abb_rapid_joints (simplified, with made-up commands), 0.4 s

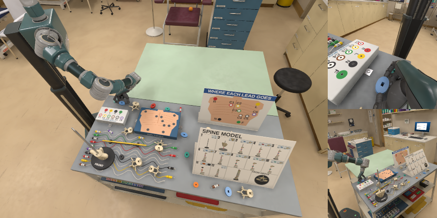R joints 53 46 -94 87 -89 97 77, 314 -258 6, -19 -45 -87, -92 39 0, 26, tips 17 19 107, 16 74 107, 6 45 63, -10 42 56, -22 41 51. Torso joints 790. Base. Camera 430 -1067 969, 14 56 -82, 95 -30 -5
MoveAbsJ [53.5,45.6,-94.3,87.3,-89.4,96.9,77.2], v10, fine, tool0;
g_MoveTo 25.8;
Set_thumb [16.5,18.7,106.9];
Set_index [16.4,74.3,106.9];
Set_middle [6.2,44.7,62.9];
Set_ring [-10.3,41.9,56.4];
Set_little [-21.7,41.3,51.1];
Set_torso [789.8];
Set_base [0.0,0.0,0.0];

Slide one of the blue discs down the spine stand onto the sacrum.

MoveAbsJ [55.2,48.0,-93.3,91.3,-87.9,98.9,79.2], v60, fine, tool0;
g_MoveTo 10.8;
Set_thumb [16.6,25.8,105.3];
Set_index [16.9,67.5,105.3];
Set_middle [6.2,44.7,63.6];
Set_ring [-10.5,42.1,56.2];
Set_little [-21.7,42.2,51.1];
Set_base [0.1,0.0,0.0];
